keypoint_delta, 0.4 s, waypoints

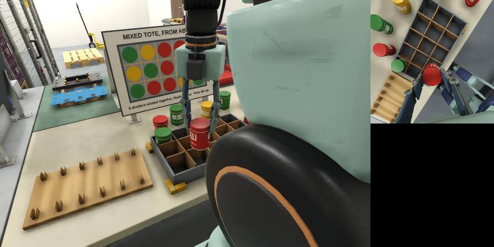R 29 273 442, 0 100 0, 95 0 -32, 52. Base. Camera 436, -2 53 85, 100 4 0

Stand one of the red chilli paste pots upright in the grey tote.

R500525501508501498493501502 B500500500
